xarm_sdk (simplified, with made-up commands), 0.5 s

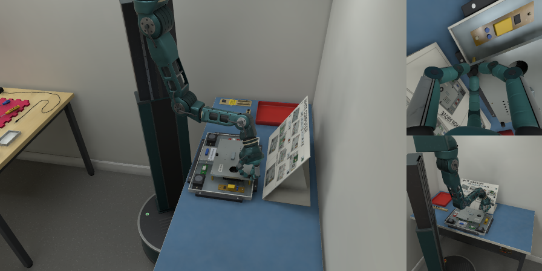R 385 262 70, -1 -1 -100, -99 -11 1, 17, tips 0 -17 151, 15 9 151, -14 8 150. Base. Camera 1258 -176 1043, -76 21 -62, 30 95 -5
arm.set_servo_cartesian([384.9, 262.3, 69.8, 179.4, -0.4, -83.8])
arm.set_gripper_position(100)
arm.move_thumb(0.0, -17.4, 151.1)
arm.move_index(15.1, 8.7, 150.9)
arm.move_middle(-13.9, 8.0, 150.4)
base.move(0.0, 0.0, 0.0)

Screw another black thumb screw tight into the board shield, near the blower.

arm.set_servo_cartesian([385.7, 261.5, 69.6, 180.1, 0.1, -65.4])
arm.set_gripper_position(59)
arm.move_thumb(0.0, -13.6, 152.5)
arm.move_index(12.4, 7.4, 152.2)
arm.move_middle(-12.2, 7.5, 152.3)
base.move(-0.1, 0.0, 0.0)
